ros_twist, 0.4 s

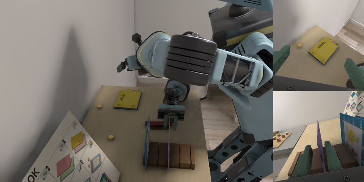R 302 178 893, -5 100 0, 100 5 1, 26. L 467 70 1085, 49 -65 -58, -83 -55 -7, 110. Base. Camera 270 978 1537, 17 -84 -52, -98 -19 -2

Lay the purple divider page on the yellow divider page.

right_twist: {linear: {x: -0.002, y: 0.025, z: -0.002}, angular: {x: 0.00, y: 0.00, z: 0.00}}
right_gripper: {position: 0.026}
left_twist: {linear: {x: 0.000, y: 0.000, z: 0.000}, angular: {x: 0.00, y: 0.00, z: 0.00}}
left_gripper: {position: 0.110}
cmd_vel: {linear: {x: 0.000, y: 0.000}, angular: {z: 0.000}}
